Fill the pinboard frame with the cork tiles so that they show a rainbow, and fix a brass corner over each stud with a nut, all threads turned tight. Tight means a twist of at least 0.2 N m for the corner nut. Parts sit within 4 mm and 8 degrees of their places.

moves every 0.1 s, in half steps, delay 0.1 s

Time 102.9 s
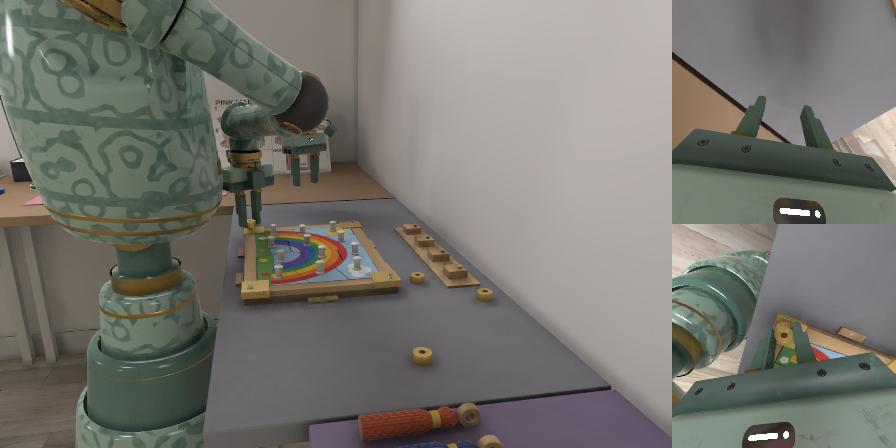C517 R448580520500600500577500564024e482512457 L476572579500600500425500434050e423480613

R498504500500590500500
R498504500500602500500 L500498500
R498504500500604498500
R498504500500604498500
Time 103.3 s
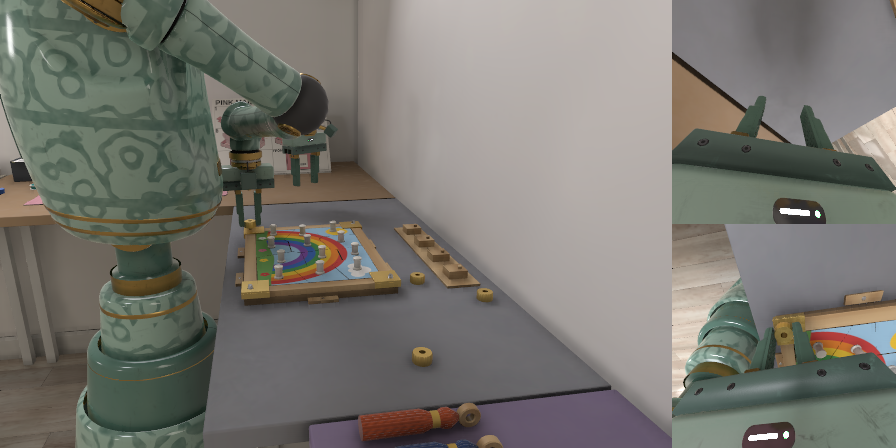C517 R448580520500600500599500515024e481513457 L476572579500600500425500434050e423480613

R498504500500602500500
R498504500500604500500
R498504500500604500500e494510497
R498504500500604498500
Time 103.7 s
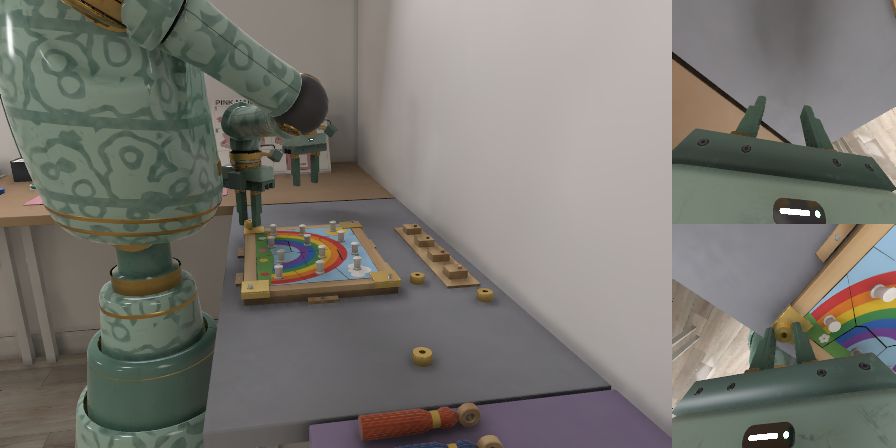C517 R448580520500600500583500445024e482512457 L476572579500600500425500434050e423480613

R498504500500600498500
R496504499500582500500
R496504499500560500516
R496504499500534500500
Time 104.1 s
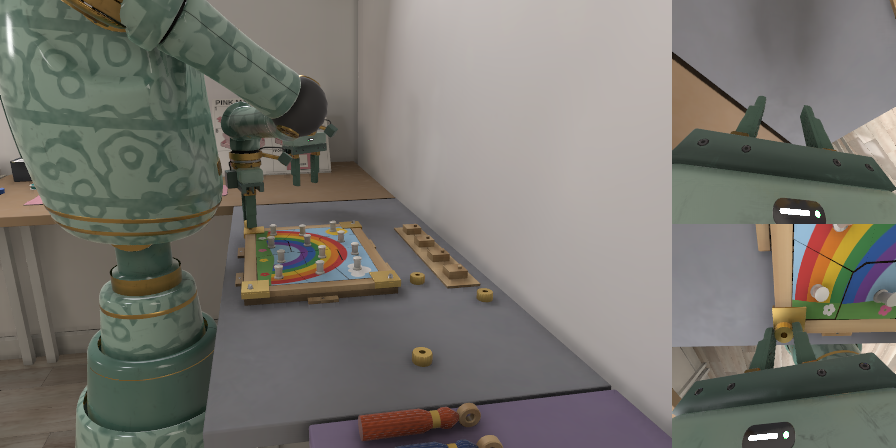C517 R448580520500600500526500403024e481513456 L476572579500600500425500434050e423480613

hold
R500500500
hold
R500494500
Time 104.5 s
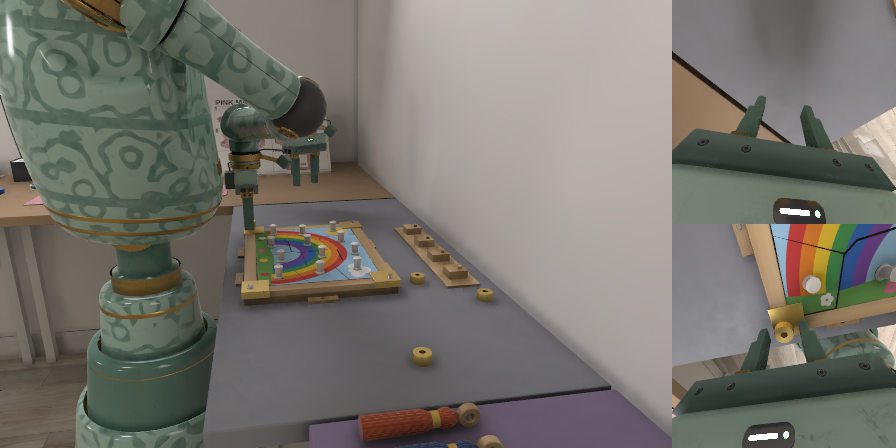C517 R448581520500600500516500401040e481514456 L476572579500600500425500434050e423480613

R500488498
R505478495
R514474490
R537478473
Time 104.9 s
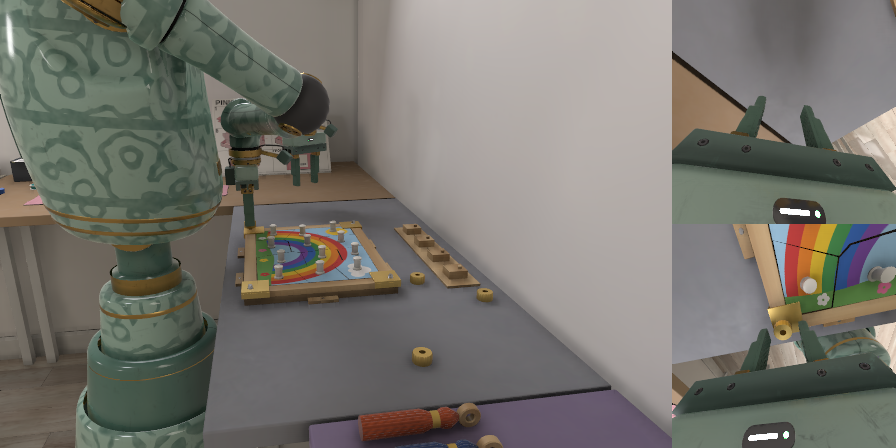C517 R449577519500600500516500401040e483511455 L476572579500600500425500434050e423480613

R559488457
R584496438
R598500426
R605500421e540492399
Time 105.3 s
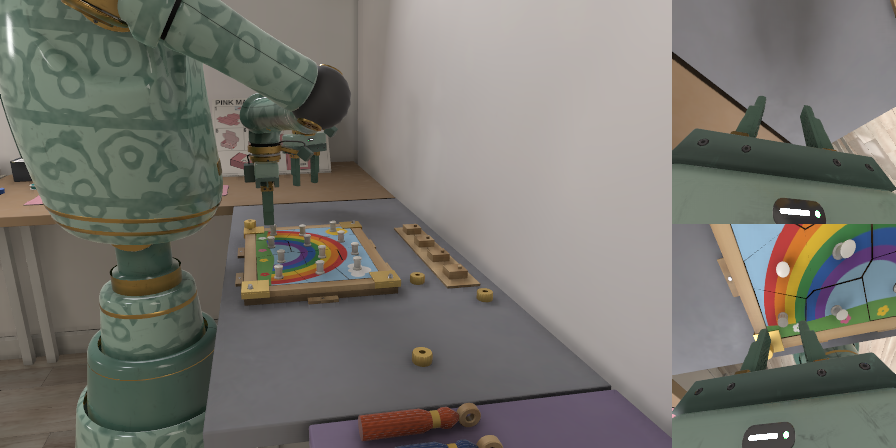C517 R465576507500600500516500401040e493509441 L476572579500600500425500434050e423480613

R607500421
R605500421
R608500419
R608500419
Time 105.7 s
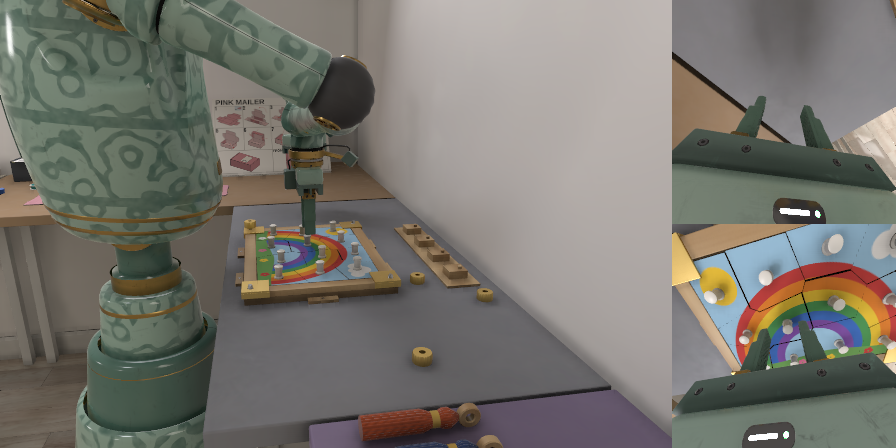C517 R488576491500600500516500401040e498506420 L476572579500600500425500434050e423480613

R608500419
R607500421
R607500421
R607500421500502500500
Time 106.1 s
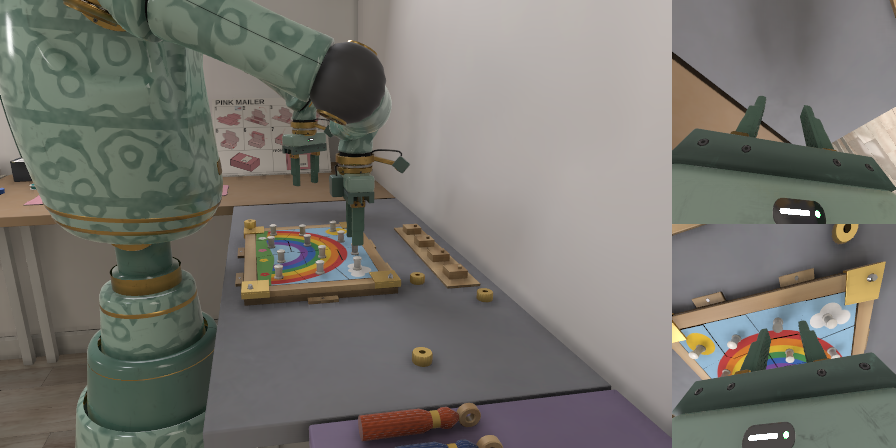C517 R510576474500600500516500401040e499503405 L476572579500600500425500434050e423480613

R603500425
R587508436
R566516450
R539522470
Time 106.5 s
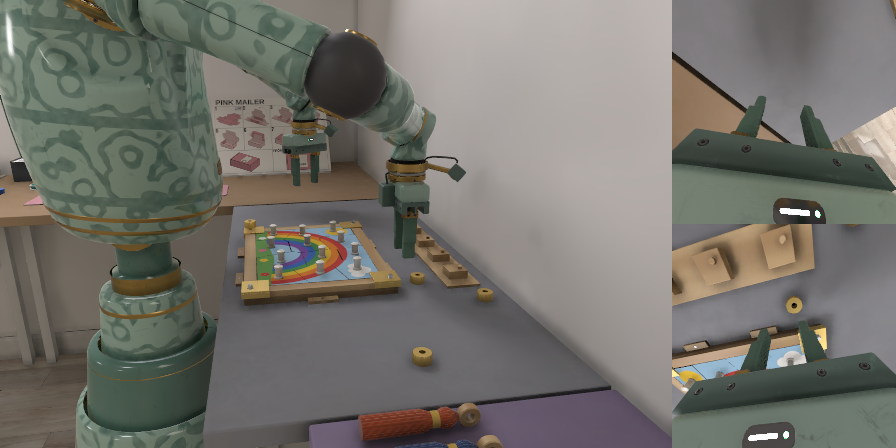C517 R529577460500600500515500401040e498502398 L476572579500600500425500434050e423480613

R519524485
R505516497
R500506500
hold
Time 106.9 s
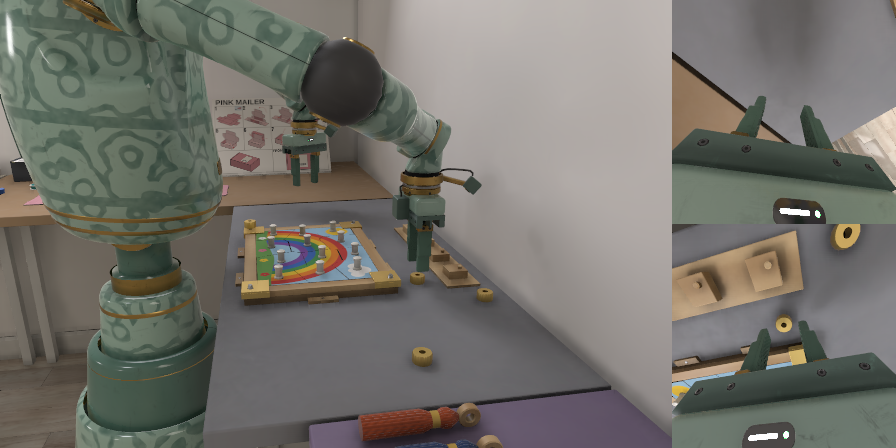C517 R532581459500600500515500401040e497503398 L476572579500600500425500434050e423480613

R500500500
R500500500
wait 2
R500500500
R500504500
R500510500
R500514498
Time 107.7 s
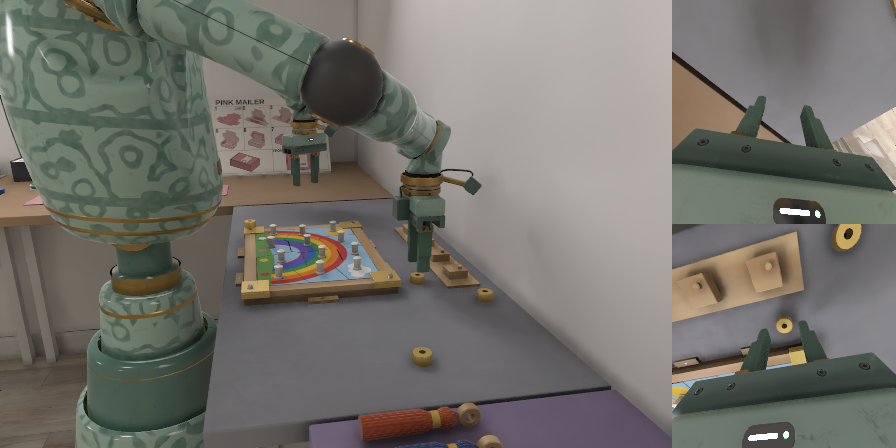C517 R532582459501600500515500401040e497504399 L476572579500600500425500434050e423480613

R498518498500500502500
R498520500
R498518500
R500516500
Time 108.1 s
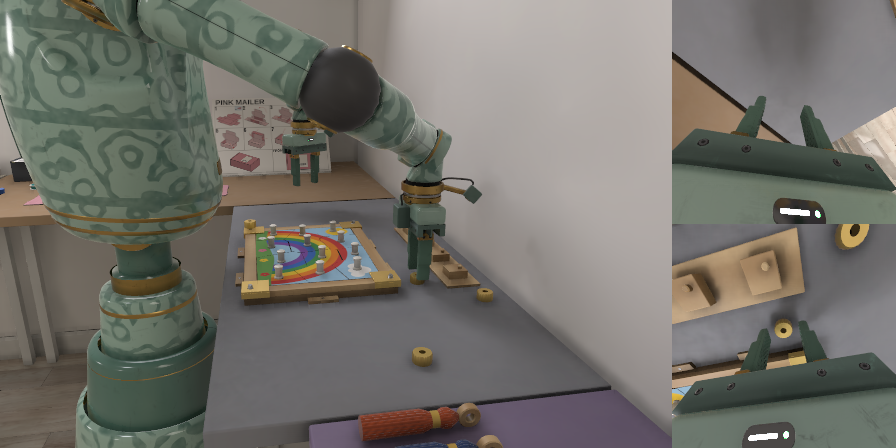C517 R532586459499600500515500401040e496506400 L476572579500600500425500434050e423480613

R500512500
R500506500500500498460
hold
R498500500500500500500
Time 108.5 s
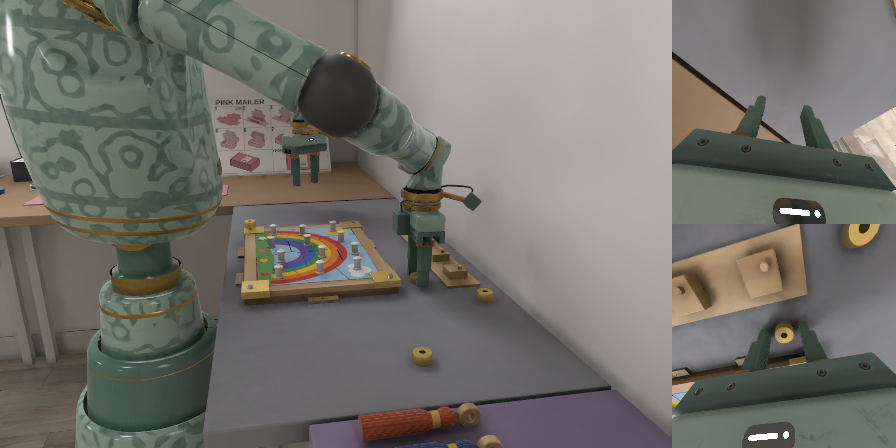C517 R532588459500600500515500401025e496507401 L476572579500600500425500434050e423480613

hold
hold
R500494500
R500488500500498500500
R497470506500494500500
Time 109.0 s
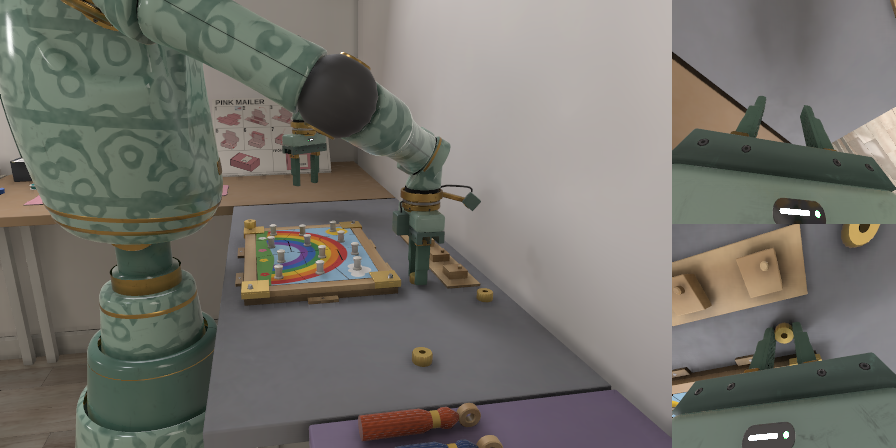C517 R532587459500600500516500401025e496506401 L476572579500600500425500434050e423480613

R493456517500486500500
R485446542500464500500
R473450569500438500500
R465464598500414500500
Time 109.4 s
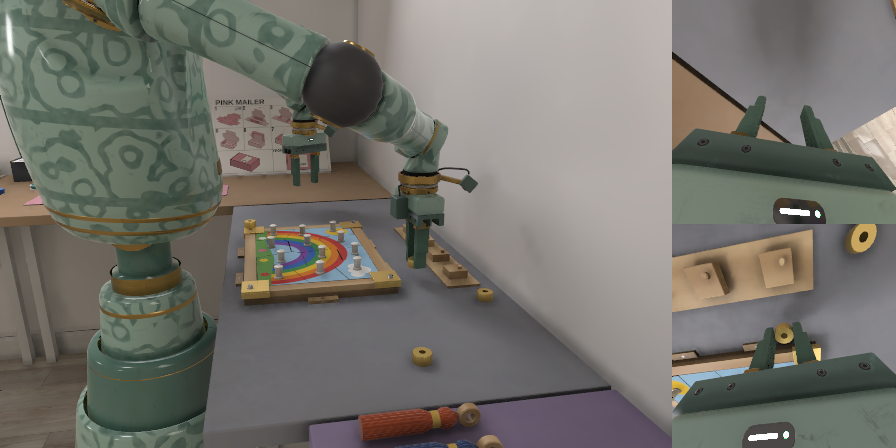C517 R530578465500600500534500406025e499503403 L476571579500600500425500434050e423480613

R456480615500398502500
R454490625500390502500
R454496626502388500500
R452498626502386500500
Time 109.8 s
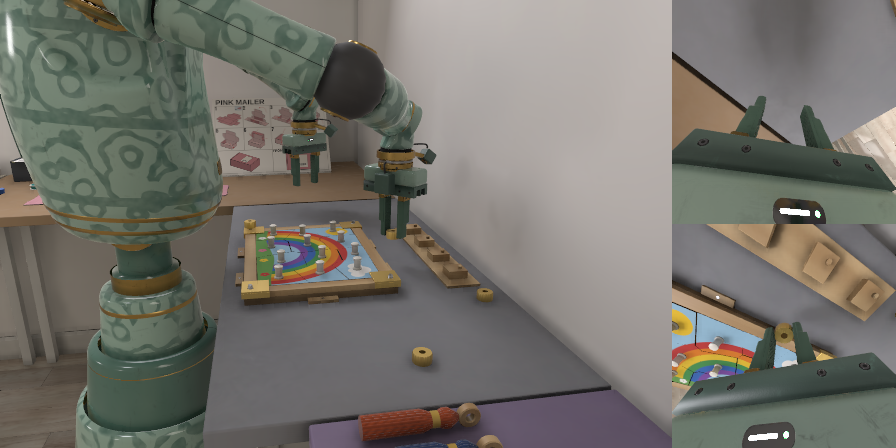C517 R522575485500600499583500444025e500503418 L476572579500600500425500434050e423480613

R453498624502386500500
R453498624502388500500
R455500621502392500500
R462504603502408498500
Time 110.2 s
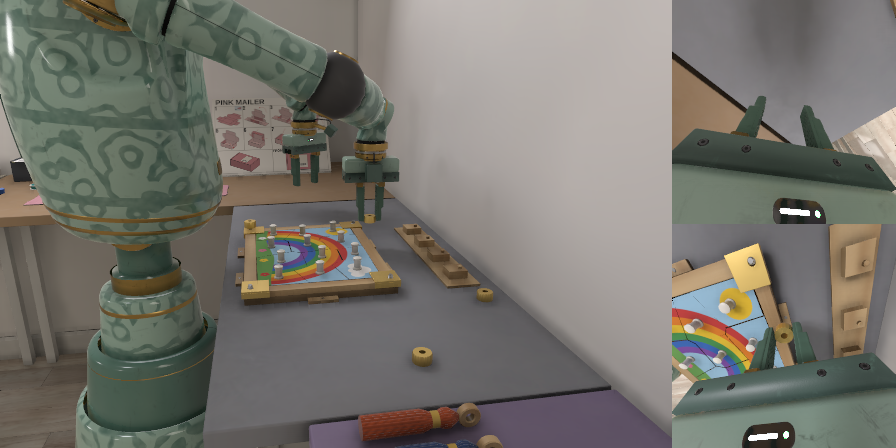C517 R511574514499600499595501531025e491505449 L476572579500600500425500434050e423480613

R469508580502428498500
R482512548502456498500
R493516521502478498500
R499514506
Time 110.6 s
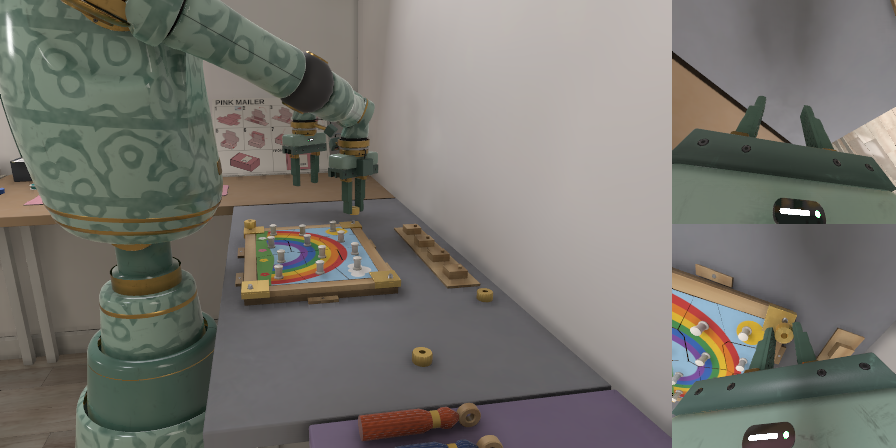C517 R505576529500600500572500570025e482505462 L476572579500600500425500434050e423480613

R500506500
hold
hold
hold
R501500496 L501500496 B500501500
